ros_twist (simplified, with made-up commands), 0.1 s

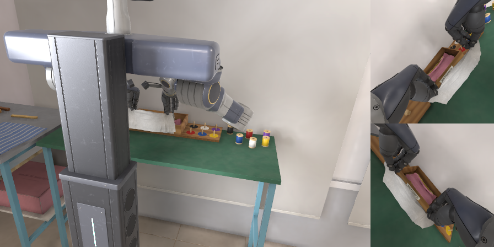R 481 8 177, 12 0 -99, 93 34 11, 0, tips 13 40 124, 20 48 125, 4 49 125, -13 47 122, -28 49 109. L 481 174 178, 12 0 -99, -93 34 -12, 0, tips 14 -37 126, 20 -50 125, 4 -47 126, -13 -47 122, -28 -49 109. Base. Camera -645 -347 631, 89 21 -40, 24 -97 4

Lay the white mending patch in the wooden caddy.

right_twist: {linear: {x: 0.068, y: 0.035, z: 0.030}, angular: {x: 0.03, y: -0.08, z: -0.01}}
right_gripper: {position: 0.000}
right_thumb: {thumb_x: 0.000, thumb_y: 0.000, thumb_z: 0.000}
right_index: {index_x: 0.000, index_y: 0.000, index_z: 0.000}
right_middle: {middle_x: 0.000, middle_y: 0.000, middle_z: 0.000}
right_ring: {ring_x: 0.000, ring_y: 0.000, ring_z: 0.000}
right_little: {little_x: 0.000, little_y: 0.000, little_z: 0.000}
left_twist: {linear: {x: 0.059, y: 0.034, z: 0.029}, angular: {x: 0.01, y: -0.08, z: 0.00}}
left_gripper: {position: 0.000}
left_thumb: {thumb_x: 0.000, thumb_y: 0.000, thumb_z: 0.000}
left_index: {index_x: 0.000, index_y: 0.000, index_z: 0.000}
left_middle: {middle_x: 0.000, middle_y: 0.000, middle_z: 0.000}
left_ring: {ring_x: 0.000, ring_y: 0.000, ring_z: 0.000}
left_little: {little_x: 0.000, little_y: 0.000, little_z: 0.000}
cmd_vel: {linear: {x: 0.000, y: 0.000}, angular: {z: 0.00}}
